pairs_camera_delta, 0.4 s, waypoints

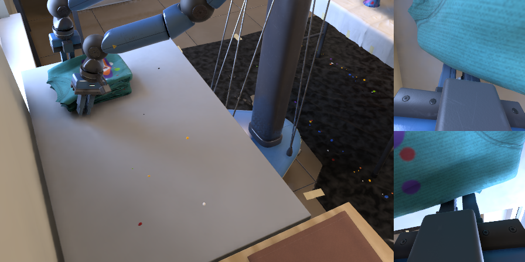R -461 -239 1350, -10 72 68, -89 25 -39, 14. L -366 -69 1209, -32 79 52, 81 -6 59, 15. Base. Camera 832, 0 -71 -71

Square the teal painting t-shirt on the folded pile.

R: position x=-2 y=-3 z=+3 rotation rx=-1.4 ry=-0.1 rz=+0.0 grip=-1 | L: position x=+2 y=+3 z=-2 rotation rx=+0.4 ry=+0.4 rz=+0.5 grip=-1 | base forward=+0 left=+0 turn_left=+0.0
